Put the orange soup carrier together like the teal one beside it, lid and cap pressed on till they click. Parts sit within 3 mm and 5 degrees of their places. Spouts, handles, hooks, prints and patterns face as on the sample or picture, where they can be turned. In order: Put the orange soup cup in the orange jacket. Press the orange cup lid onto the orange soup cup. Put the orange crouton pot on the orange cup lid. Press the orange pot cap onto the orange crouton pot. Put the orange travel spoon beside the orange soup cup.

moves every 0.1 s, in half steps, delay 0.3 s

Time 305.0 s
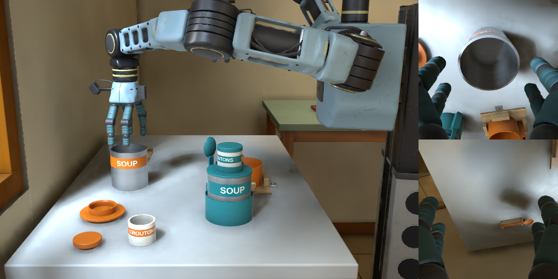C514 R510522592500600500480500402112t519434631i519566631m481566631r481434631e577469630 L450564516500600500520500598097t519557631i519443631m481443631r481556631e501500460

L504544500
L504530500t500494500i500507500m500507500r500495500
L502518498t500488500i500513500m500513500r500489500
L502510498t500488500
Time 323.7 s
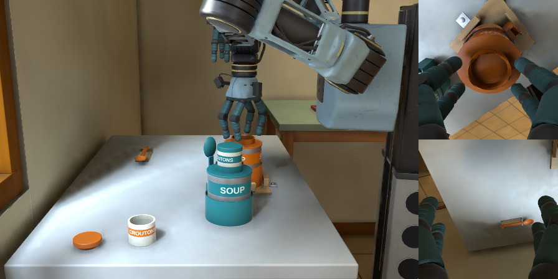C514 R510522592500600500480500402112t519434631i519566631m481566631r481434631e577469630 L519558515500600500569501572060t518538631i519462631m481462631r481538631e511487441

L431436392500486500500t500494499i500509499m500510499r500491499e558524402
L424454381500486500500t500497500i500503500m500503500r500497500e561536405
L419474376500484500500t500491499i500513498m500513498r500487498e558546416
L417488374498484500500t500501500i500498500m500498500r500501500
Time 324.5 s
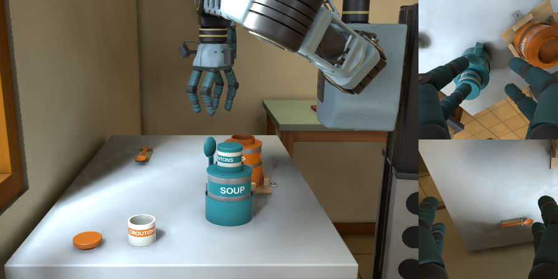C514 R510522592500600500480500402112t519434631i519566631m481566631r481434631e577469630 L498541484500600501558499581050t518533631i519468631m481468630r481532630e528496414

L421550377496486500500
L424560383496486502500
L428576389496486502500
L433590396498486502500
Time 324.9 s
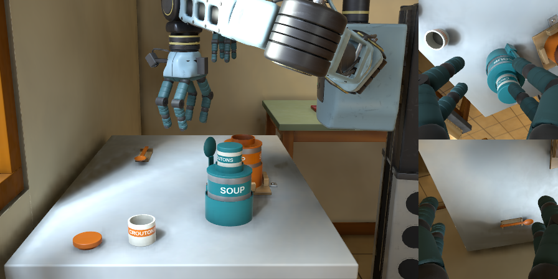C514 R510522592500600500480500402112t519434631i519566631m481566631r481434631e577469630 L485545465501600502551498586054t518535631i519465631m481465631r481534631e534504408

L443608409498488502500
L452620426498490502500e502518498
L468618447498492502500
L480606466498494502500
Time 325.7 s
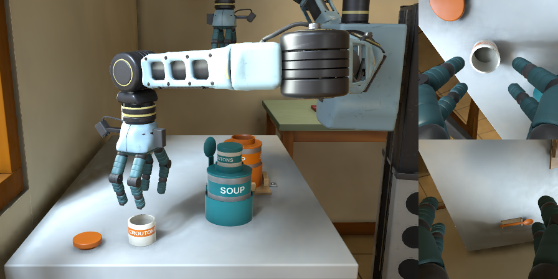C514 R510522592500600500480500402112t519434631i519566631m481566631r481434631e577469630 L469575442501600501541499591054t518535631i519465631m481465631r481534631e536511406

hold
hold
hold
hold
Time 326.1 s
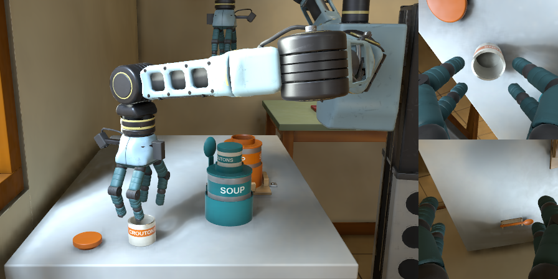C514 R510522592500600500480500402112t519434631i519566631m481566631r481434631e577469630 L469577441500600501541499591054t518535631i519465631m481465631r481534631e536511406

hold
L502498502
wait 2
L502516502
L502532502498500500500
L502544502
L502544502
L504536502
L502524502t500494501i500506501m500506500r500494501
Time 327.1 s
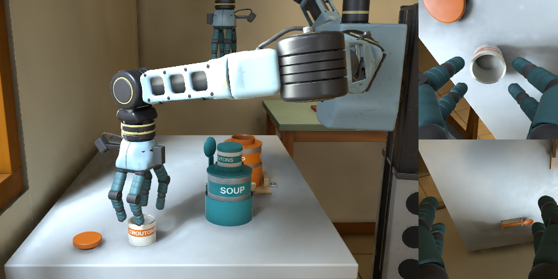C514 R510522592500600500480500402112t519434631i519566631m481566631r481434631e577469630 L469581442500600500541500591054t518535631i519465631m481465631r481534631e535512406

L502514502t500488501i500512501m500512500r500488501
L502508502t500488500i500512500m500512500
Lt500498499i500503499m500503499r500497499
Lt500494498i500510497m500510497r500491497
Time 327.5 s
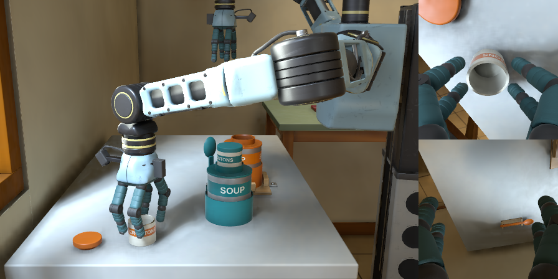C514 R510522592500600500480500402112t519434631i519566631m481566631r481434631e577469630 L469586442500600500541500591045t518530631i519469632m481469631r481530631e534513407

Lt500489497i500517495m500517495r500484495
Lt500486496i500521493m500521493r500479493
Li500519494m500519494
Lm500519494r500481494
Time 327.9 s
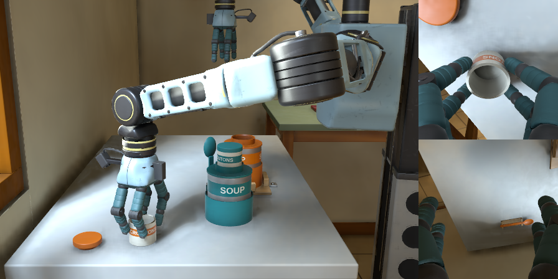C514 R510522592500600500480500402112t519434631i519566631m481566631r481434631e577469630 L469587442500600500541500591033t519525630i519475631m481475631r481524630e534513407

L502494500
L502474500
L504448502500498500500
L509414509500490500500
L516388518500482500500
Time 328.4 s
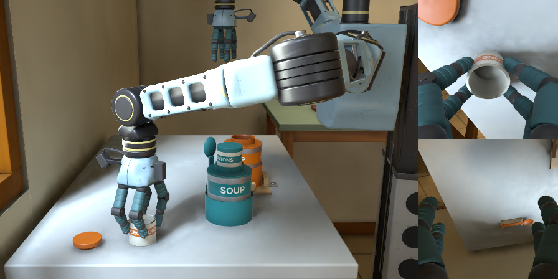C514 R510522592500600500480500402112t519434631i519566631m481566631r481434631e577469630 L469587442500600500541500591032t519524630i519476631m481476631r481523630e534513406

L526376536500474500500
L537374551500470500500
L547382566500466498500e495470507
L556390579500462498500e491466509
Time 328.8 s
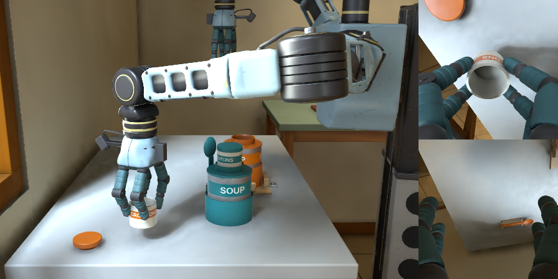C514 R510522592500600500480500402112t519434631i519566631m481566631r481434631e577469630 L470574443500600500535500594032t519524630i519476631m481476631r481523630e537511405

L563402588500458498500e485462514
L570412595500456498500
L575422601500452498500
L577432607500450498500
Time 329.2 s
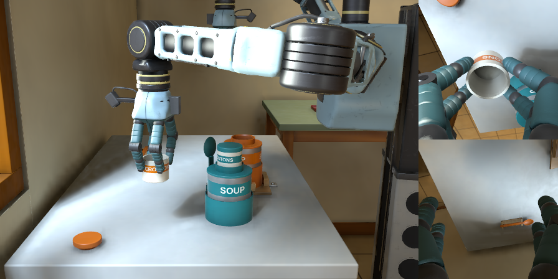C514 R510522592500600500480500402112t519434631i519566631m481566631r481434631e576469630 L477555453499600500517500598032t519524630i519476631m481476631r481523630e536507406

L580442611500448498500
L582450614502446498500
L584460616502444498500e463438550
L586468618502444498500
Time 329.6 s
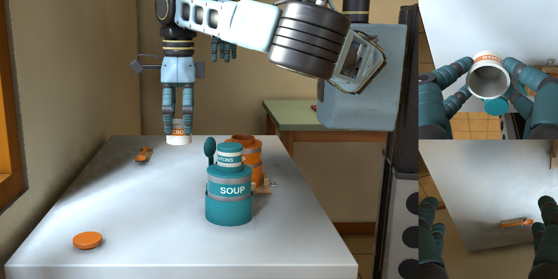C514 R510522592500600500480500402112t519434631i519566631m481566631r481434631e576469630 L488543469499600499492501600032t519524630i519476631m481476631r481523630e532500410

L587480620502442498500
L589490620502442498500
L589508620502444498500
L584524616502446500500e461438594
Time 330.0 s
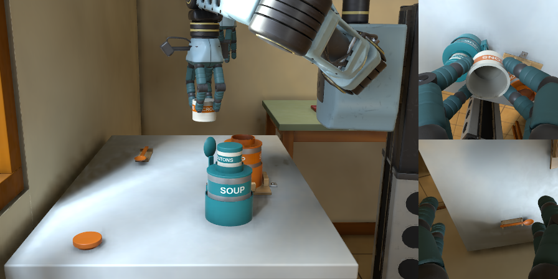C514 R510522592500600500480500402112t519434631i519566631m481566631r481434631e576469630 L500537487499600499463500593032t519524630i519476631m481476631r481523630e526490418

L575548603502450500500e465450592
L563566584502454498500e468464586
L544576558504464498500
L528574533504474498500
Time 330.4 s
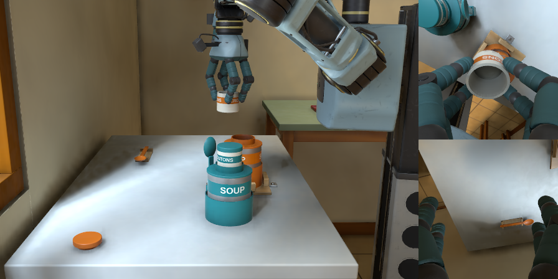C514 R510522592500600500480500402112t519434631i519566631m481566631r481434631e576469630 L513538506499600499437500578032t519524630i519476631m481476631r481523630e520480432

L516554515504484498500
hold
hold
L504504500
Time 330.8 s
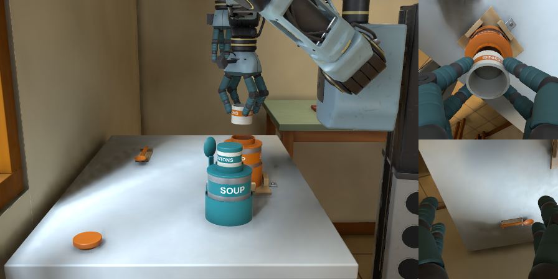C514 R510522592500600500480500402112t519434631i519566631m481566631r481434631e577469630 L519549515500600499424500564032t519524630i519476631m481476631r481523630e516479441

hold
hold
hold
hold
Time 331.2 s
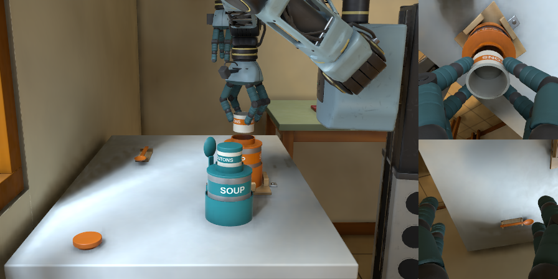C514 R510522592500600500480500402112t519434631i519566631m481566631r481434631e577469630 L520552515501600500422500563032t519524630i519476631m481476631r481523630e516479441

hold
L500500498
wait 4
L502506500498498502500
L502512500
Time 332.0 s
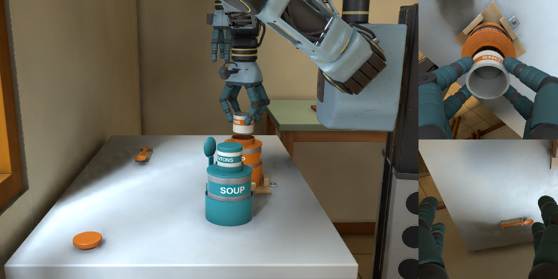C514 R510522592500600500480500402112t519434631i519566631m481566631r481434631e577469630 L520552515501600500422500563032t519524630i519476631m481476631r481523630e516479441

L502518500
L502524500
L502528500
L504528500
L502524500
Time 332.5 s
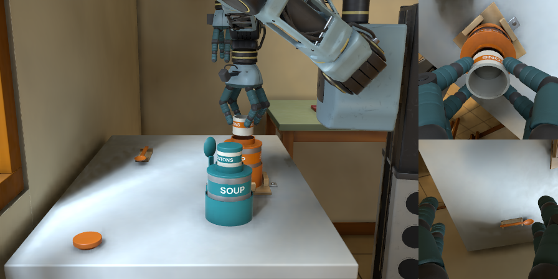C514 R510522592500600500480500402112t519434631i519566631m481566631r481434631e577469630 L520554515500600500422500562032t519524630i519476631m481476631r481523630e515480442

L502520498
hold
hold
hold
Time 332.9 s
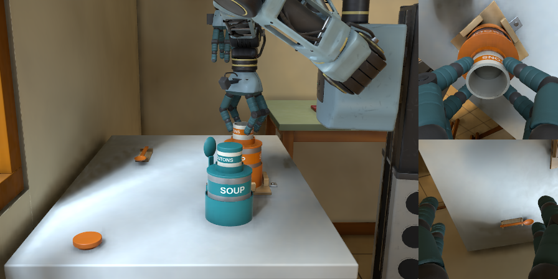C514 R510522592500600500480500402112t519434631i519566631m481566631r481434631e577469630 L520559516500600500421500562032t519524630i519476631m481476631r481523630e514481443

hold
Lt500494499i501510498m500510498r500491498
Lt500501500i500501500m500501500r500501500
Lt500502500i500498500m500498500r500502500
Lt500504500i500496500m500496500r500504500
Lt500508500i500491500m500492500r500508500
Lt500509500i500490500m500491500r500509500
Lt500506500i500494500m500494500r500507500
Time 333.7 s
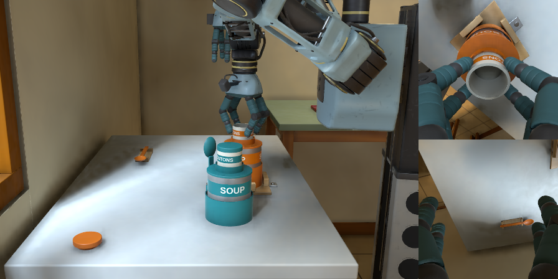C514 R510522592500600500480500402112t519434631i519566631m481566631r481434631e576469630 L520559516500600500421500562036t519526630i519474631m481474631r481526631e513481443

Lr500503500
hold
L502500500
hold
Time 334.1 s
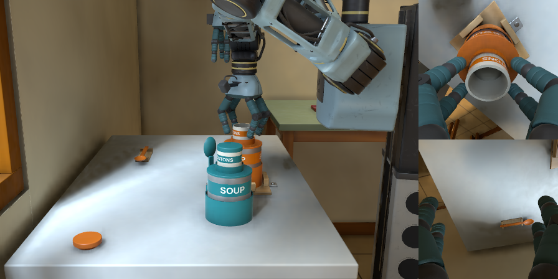C514 R510522592500600500480500402112t519434631i519566631m481566631r481434631e577469630 L520559515500600500421500562052t519534630i519466631m481466631r481534631e513481443

hold
L502474500
L502450498
L495424490
L484412480
L461418456e533496444
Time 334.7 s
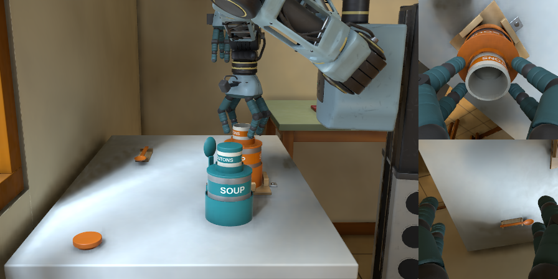C514 R510522592500600500480500402112t519434631i519566631m481566631r481434631e577469630 L520558516500600500421500562052t519534630i519466631m481466631r481534631e514480443

L439430434
L421452414
L410472403
L403492395
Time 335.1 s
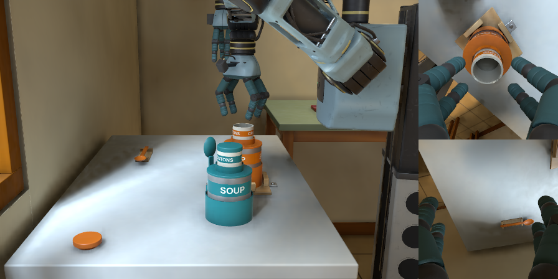C514 R510522592500600500480500402112t519434631i519566631m481566631r481434631e577469630 L516545512500600500421500562052t519534630i519466631m481466631r481534631e519480435

L403506393
L401516391
L401524391e524544455
L401532391e520538464
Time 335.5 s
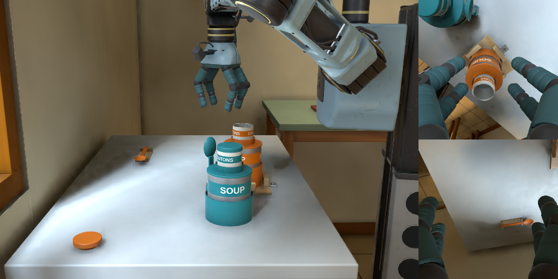C514 R510522592500600500480500402112t519434631i519566631m481566631r481434631e577469630 L502540497500600501422500562052t519534630i519466631m481466631r481534631e523487422

L403536393
L403542395
L405548397498500502500
L405554397
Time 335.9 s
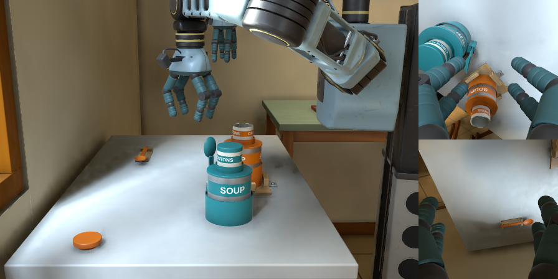C514 R510522592500600500480500402112t519434631i519566631m481566631r481434631e577469630 L486544481501600501421500562052t519534630i519466631m481466631r481534631e527494416

L407558399
L410564401
L412570402
L414576406e476516517
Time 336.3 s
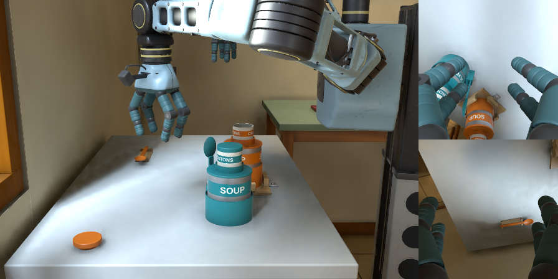C514 R510522592500600500480500402112t519434631i519566631m481566631r481434631e577469630 L471551465501600501422500562052t519534630i519466631m481466631r481534631e527499414

L417584410e466516526
L423594417
L432602426
L450602443
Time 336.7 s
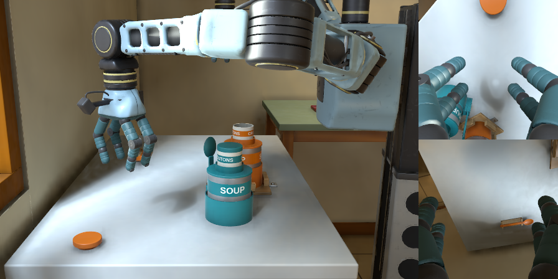C514 R510522592500600500480500402112t519434631i519566631m481566631r481434631e577469630 L458561452501600501422500562052t519534630i519466631m481466631r481534631e525502415

L468592463
L484564480
L493536491
hold
